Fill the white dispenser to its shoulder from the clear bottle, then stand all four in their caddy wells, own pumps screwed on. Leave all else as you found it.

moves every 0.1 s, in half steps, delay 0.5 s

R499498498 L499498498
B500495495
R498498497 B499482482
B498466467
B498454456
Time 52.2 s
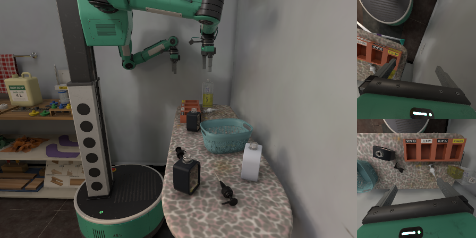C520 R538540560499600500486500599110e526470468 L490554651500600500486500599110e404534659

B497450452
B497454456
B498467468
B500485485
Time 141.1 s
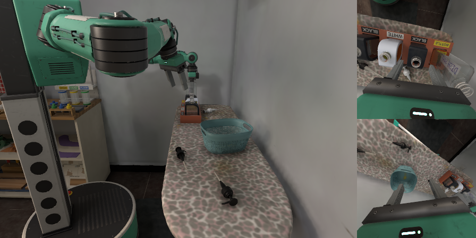C520 R499543460526594521438500579071e470501357 L521578598500600500504500600070e427521605

B497457441
B496452434
B495447428
B495443423
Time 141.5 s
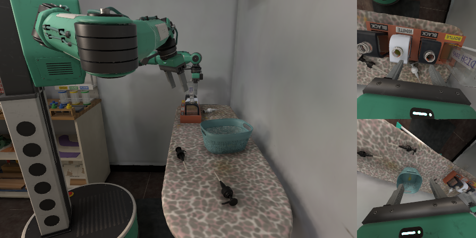C520 R499543445528594519444500583071e462501340 L530578581500600499511501599070e440521591

B495441420
B494440417
B494440417
B494441419
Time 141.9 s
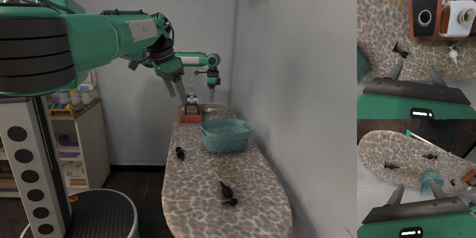C520 R496543403530594514459500591071e439501305 L551578531500600499528501596070e465521556

B495443421
B495446426
B496450432
B496455439
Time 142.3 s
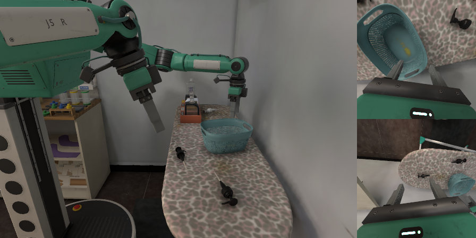C520 R481544349533594506482500598071e402501267 L564578461500600500550500587070e487521505

B497462446
L499498505 B498468455
B499475465
B499483477
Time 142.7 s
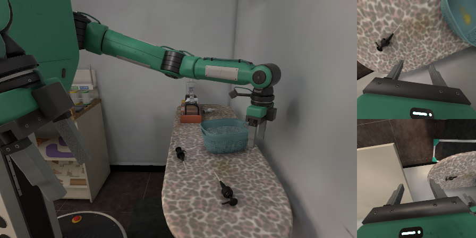C520 R455544303533594499504500600071e361501242 L561578393500600500568500573070e496521455

B500491487
hold
hold
hold
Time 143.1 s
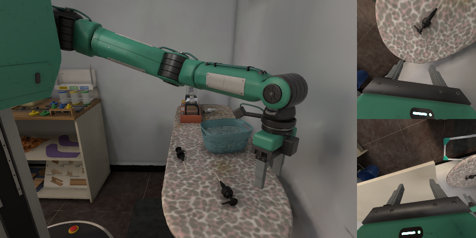C520 R432543277533594494519500598071e334501231 L551577350500600500578500562070e495521424

hold
hold
L493498516505504501500
L490500537512510504491
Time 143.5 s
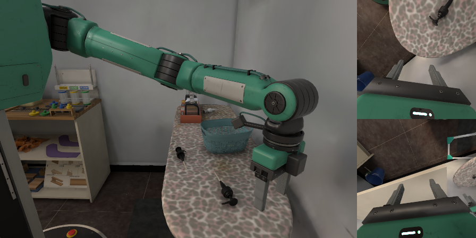C520 R427543272533594493522500597071e329501229 L548578341500600500580500560070e495521419

L483502564520518506500
L474506588526524508500
L469510606530526510500
L464516613531526512500
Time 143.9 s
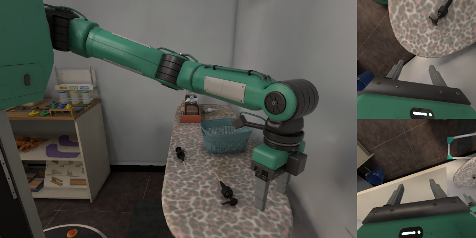C520 R427543272533594493522500597071e328501229 L548578341500600500580500560070e495521419

L466524612532526513500
R499498503 L466534610530524515500
L471546595527522517500e498510534
L476554576523518514500
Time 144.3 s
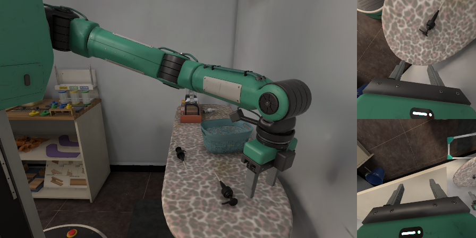C520 R427544272533594493522500598071e329501229 L544579356496599516588496547061e496522428

L484546550518514510500
L490536530511508507500
L494518513505504504500
hold
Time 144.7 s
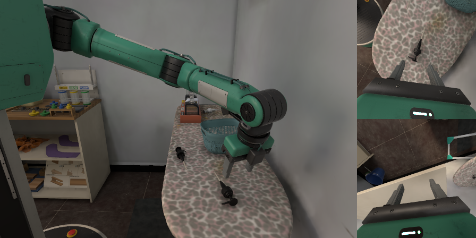C520 R427543272533594493522500598071e329501229 L537585378492592538595496530061e496524440

hold
hold
hold
hold
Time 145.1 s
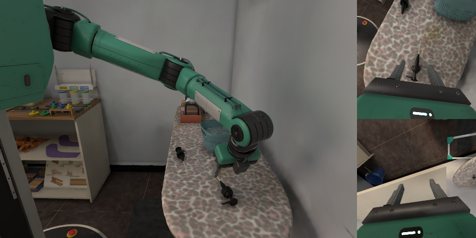C520 R427543272533594493522500597071e329501229 L534594387489587549598500521061e495527441

hold
L500500500
hold
hold
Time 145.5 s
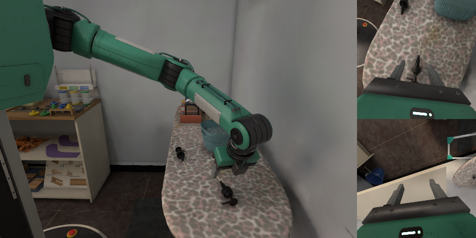C520 R427543272533594493522500598071e329501229 L534594387489587549598500521061e495527441

hold
L502512496
L509530492
L509550492
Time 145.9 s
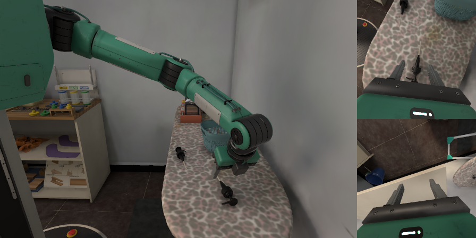C520 R427543272533594493522500597071e329501229 L534594387489587549598500521061e495527440

L507562496
L502558499
L499544503
L499526503
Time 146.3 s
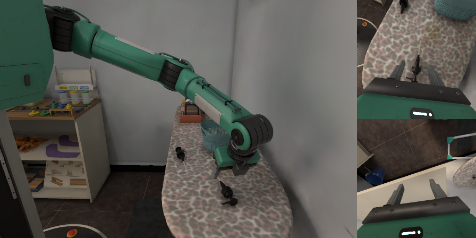C520 R427543272533594493522500597071e329501229 L535596387489587549598500521061e495528438

L498512501
hold
L498500501
L499500503500500500461
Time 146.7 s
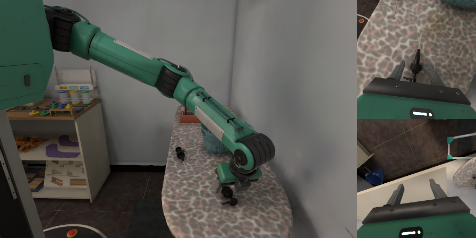C520 R427543272533594493522500598071e329501229 L536608385489587549598501521061e492533433

hold
hold
hold
hold
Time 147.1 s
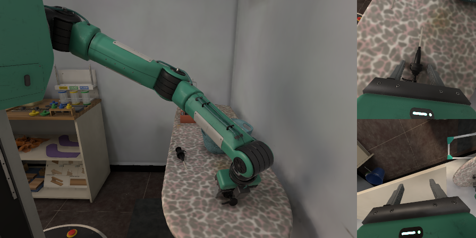C520 R427543272533594493522500598071e329501229 L536611385489587549598500521061e492534432

hold
hold
hold
hold
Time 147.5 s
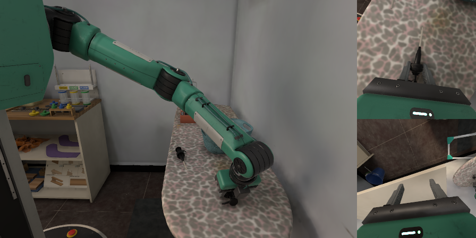C520 R427543272533594493522500597071e329501229 L536611385489587549598500521031e492534432

hold
L498486501
L498468501
L498440501
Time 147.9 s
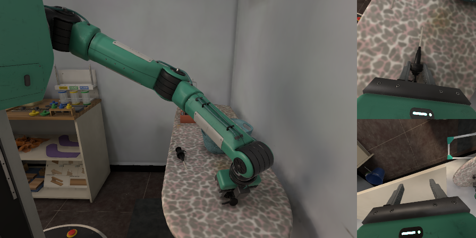C520 R427543272533594493522500597071e329501229 L536611385489587549598500521031e492534432

L496418505e518462522
L494396506e520452530
L488384507500500500500e526432531
L478380511e531406535
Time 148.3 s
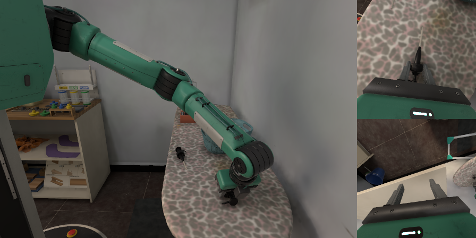C520 R427543272533594493522500598071e329501229 L536609385489587549598500521031e492533433

L470378516e531384535
L456382524e522382540
L446390531e512378547
L434400538e507378545
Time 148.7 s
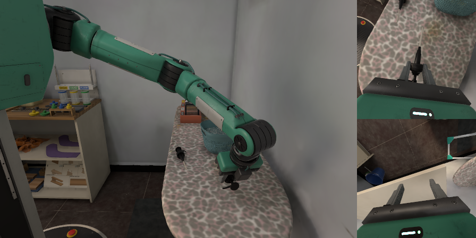C520 R427543272533594493522500598071e329501229 L535591386490587548598500521031e497522440

L423410542e496374543
L412422547e487396548
L405434551e482420551
L401452553e479446555
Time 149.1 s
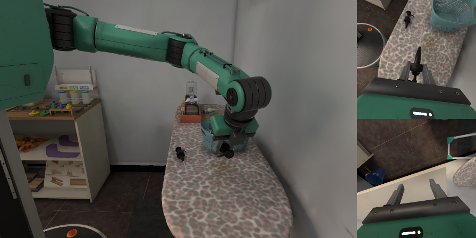C520 R427543272533594493522500598071e329501229 L528567389491587549598499520031e501498450

L404464554e479466555
L423478542e485490544
L448488530e491498527
L473496514
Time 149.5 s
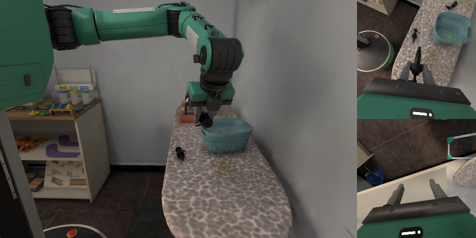C520 R427543272533594493522500598071e329501229 L512550398491587549598499520031e499476462

hold
hold
hold
hold
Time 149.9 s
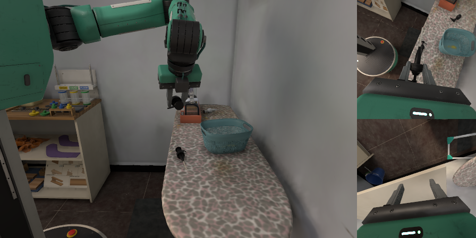C520 R427543272533594493522500598071e329501229 L494543408491587548598499520031e495471471

B499505503
B497514510
B494525517
B491535524
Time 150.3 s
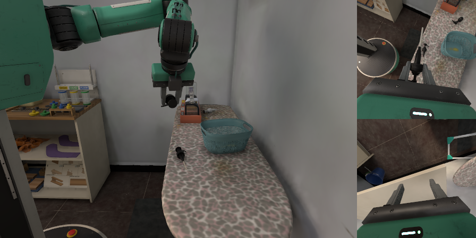C520 R427543272533594493522500598071e329501229 L492543409490587549598500521031e495471472

B489544530
B487552536
B486558541
B484563544
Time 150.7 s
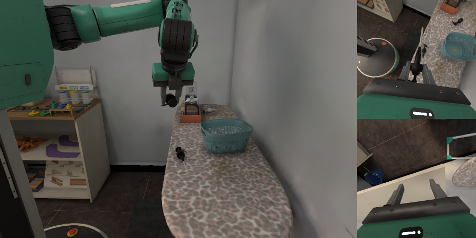C520 R430544276533594494520499598071e334501234 L493543413489586549597499522031e494471481

B483566547
B482568548
L498498504500500500500 B482567548
B483566547
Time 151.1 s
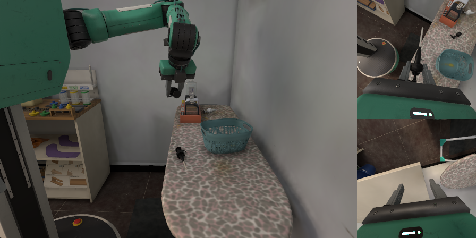C520 R444543303533594497511500599071e355501253 L494543446485587547595500532031e489471515

L497498499 B484563545
B485558541
B487551536
B489543530
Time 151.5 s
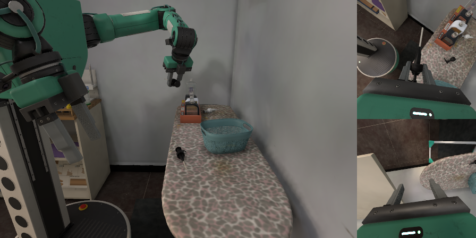C520 R462543345533594501498500600071e380501283 L492543493478587545590500544031e476471560

B492535524
B494525518
B497514511
hold
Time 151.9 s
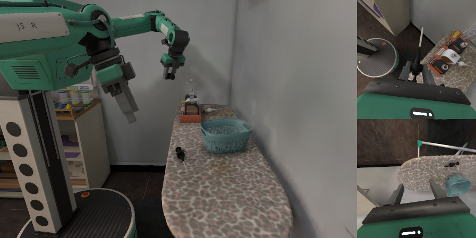C520 R472543384533594505485500599071e398501311 L483543535473587541583500555031e460471598

hold
hold
hold
hold
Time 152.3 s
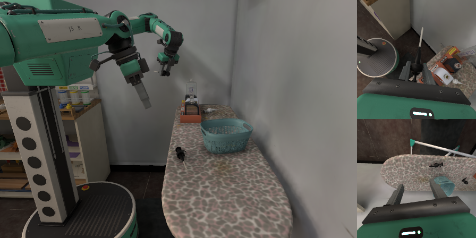C520 R475543405533594507479500598071e405501325 L476543557470587539580500561031e451471615

hold
hold
hold
L504500500495498491500
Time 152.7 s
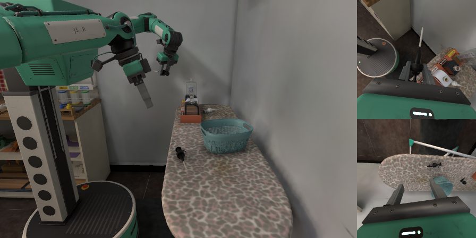C520 R476544405533594508478500598071e405501325 L476543556470587540579500561031e451471615

L512502500486496481500
L525504503474494469500
L538504505465492458500
L551504506460490450500
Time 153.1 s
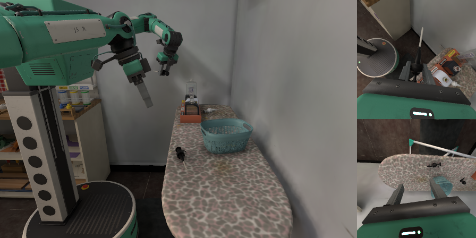C520 R475543406533594507478500598071e405501325 L476543557470587540579500561031e451471615

L558504507457490449500
L562504506455490450500
L565506507452490452500
L562508506449490451500
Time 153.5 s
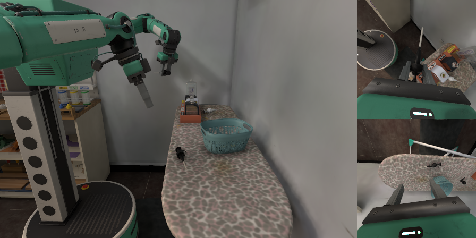C520 R475543405533594508478500598071e405501325 L480544557484595527577495564031e442474623

L560508506450490453500
L553510505450492456500
L545514505452494459500
L531516505461494467500
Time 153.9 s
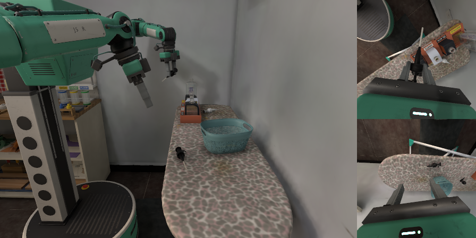C520 R475543406533594508478500598071e405501325 L493545558518598497569490571031e425481635

L517514501475496478500
L506508499487498489500
hold
hold
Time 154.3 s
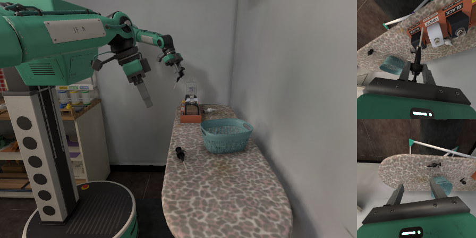C520 R475543406533594507478500598071e405501325 L505547560548581466562496578031e410488641

hold
hold
L512496488496500493500e517498497
L528496476492500486500e528498492
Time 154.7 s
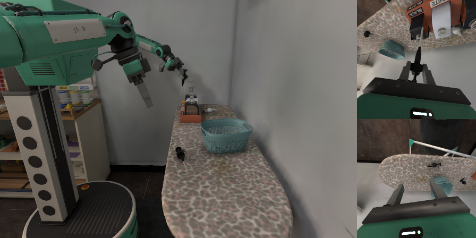C520 R475543406533594507478500598071e405501325 L509550560559567455560500580031e406490642

L543496467486500481500
L549498461484500477500
L537502468487500482500
L521510480494500490500
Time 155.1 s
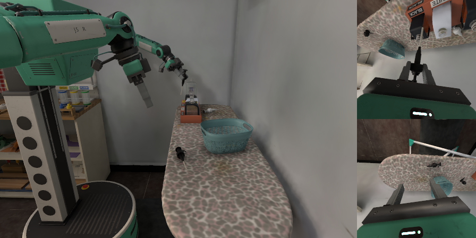C520 R475543406533594507478500598071e405501325 L509550560560566455560500580031e407490642

L506520491497500495500
L501530497
L497546499
L497556499
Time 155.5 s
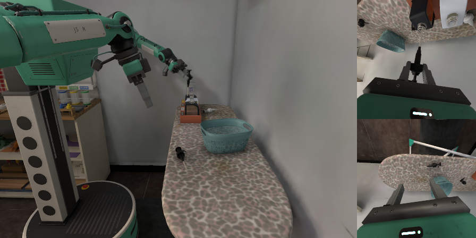C520 R475543406533594507478500598071e405501325 L518550553568553449560499580031e415493640

L497554499
L498542501
L498522501
L497506499
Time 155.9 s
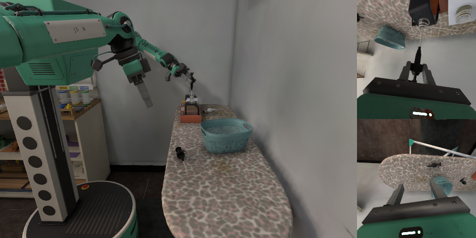C520 R475543406533594507478500598071e405501325 L520555551569549448560499580031e417498639

hold
hold
hold
L499508498
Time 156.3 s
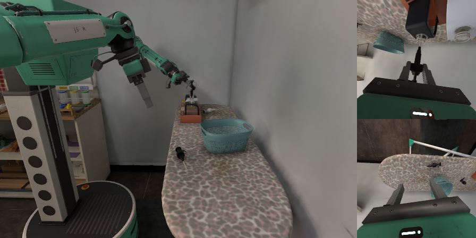C520 R475543406533594507478500598071e405501325 L520566551569550448560499580031e418504637

L499518498
L500528500
L498536501
L498540501
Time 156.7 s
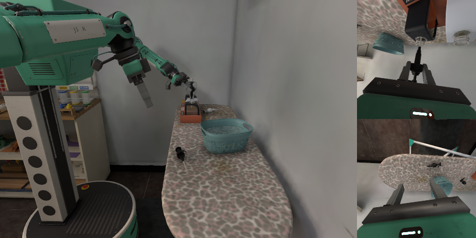C520 R475543406533594507478500598071e405501325 L520566551569550448560499580031e418504637

L497538499
L497524499
hold
hold
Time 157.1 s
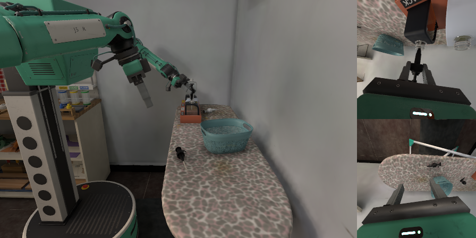C520 R475543406533594507478500598071e405501325 L521571551569550448561499580031e418508637

hold
hold
L501500497505500504500
L505502497512500512500
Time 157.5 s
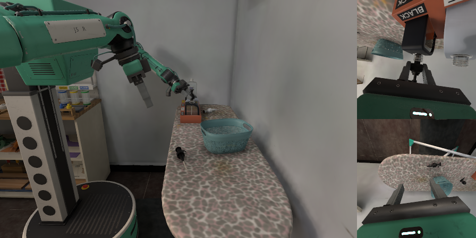C520 R475543406533594507478500598071e405501325 L521577551569550448560499580031e418512636

L505504497515500517500
L502504499510502513500
L496504500
L493502504
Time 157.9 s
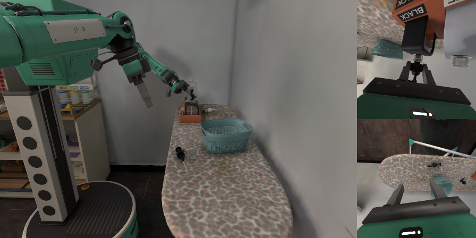C520 R475543406533594507478500598071e405501325 L520577551569550448560499580031e419511635

L491500505
L493498504499500498500
L494498501497500495500
L496498500489500486500
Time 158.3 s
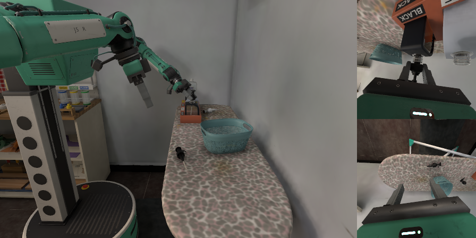C520 R476544405533594507478500598071e405501325 L522578550564560452561499579031e425504634

L497502502485498483500
L497506502490498487500
L497498499506500506500
L499498498
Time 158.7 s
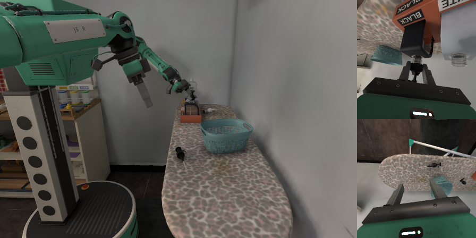C520 R475543406533594507478500598071e405501325 L521579551564559451561499579031e423505635

hold
hold
hold
hold
